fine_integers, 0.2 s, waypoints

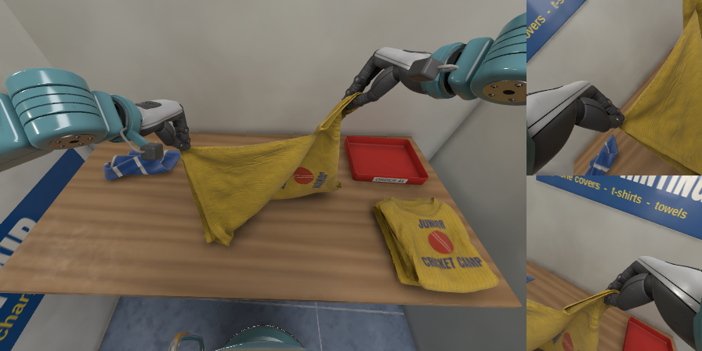R 512 -170 359, 27 42 -87, 96 0 29, 0, tips 15 39 125, 22 49 125, 4 46 125. L 475 170 279, 21 -6 -98, -95 24 -21, 0, tips 14 -45 124, 22 -48 125, 4 -45 124. Base. Head 0 50. Camera 138 0 580, 64 0 -77, 0 -100 0
51215,-16960,35946,-20103,-21543,-7724,0,1458,3869,12487,2161,4939,12537,406,4562,12485,47499,16954,27918,-18407,23729,-2623,0,1400,-4516,12364,2172,-4830,12504,441,-4503,12365,0,0,0,1,8732

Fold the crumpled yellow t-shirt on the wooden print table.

52688,-16397,39541,-20104,-21535,-7823,0,2018,7553,10447,1799,2378,11120,583,3506,11824,50020,17749,31405,-18343,23701,-2718,0,2002,-7830,10464,1777,-2480,11207,510,-3683,11860,3,-6,3,1,8684
